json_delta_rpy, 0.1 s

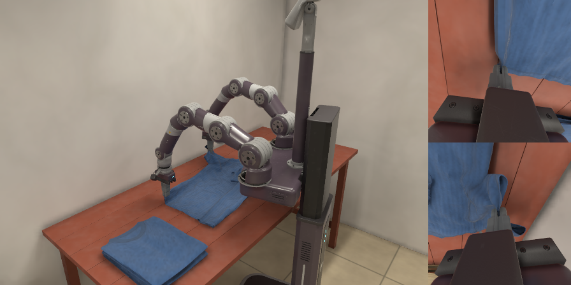R 533 -316 914, 7 0 -100, 97 21 7, 3. L 541 130 853, 2 0 -100, -98 17 -2, 3. Base. Camera -333 1262 1690, 43 -82 -38, -89 -46 -2

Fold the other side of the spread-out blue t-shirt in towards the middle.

{"right": {"position": {"x": -9.7, "y": 1.0, "z": 6.7}, "rotation": {"roll": 0.1, "pitch": -0.3, "yaw": -2.3}, "grip": 0.00}, "left": {"position": {"x": -4.3, "y": 1.3, "z": 2.8}, "rotation": {"roll": -0.3, "pitch": -0.6, "yaw": 0.0}, "grip": 0.00}}
